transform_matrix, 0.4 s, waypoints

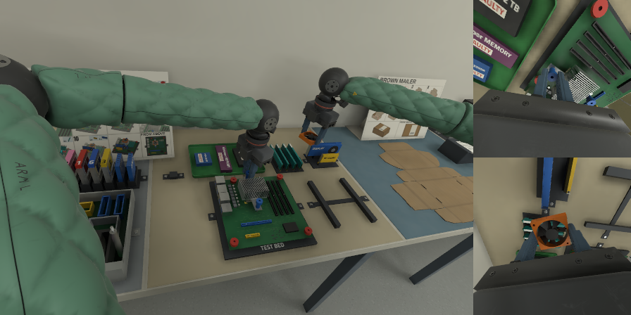R 812 -251 934, 0 0 -100, -94 -35 0, 59. L 706 13 876, 0 0 -100, -91 -42 0, 18. Base. Camera 208 247 1380, 72 -27 -64, -23 -96 14
right matrix: 0.351 -0.936 -0.003 0.812 -0.936 -0.351 0.000 -0.251 -0.001 0.003 -1.000 0.934; gripper: 0.059
left matrix: 0.420 -0.907 0.000 0.706 -0.907 -0.420 0.003 0.013 -0.003 -0.001 -1.000 0.876; gripper: 0.018
base: 0.000 0.000 0.000

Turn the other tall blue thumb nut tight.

right matrix: 0.351 -0.936 -0.003 0.812 -0.936 -0.351 -0.002 -0.251 0.001 0.003 -1.000 0.934; gripper: 0.053
left matrix: 0.860 -0.510 -0.003 0.706 -0.510 -0.860 0.004 0.013 -0.004 -0.002 -1.000 0.877; gripper: 0.033
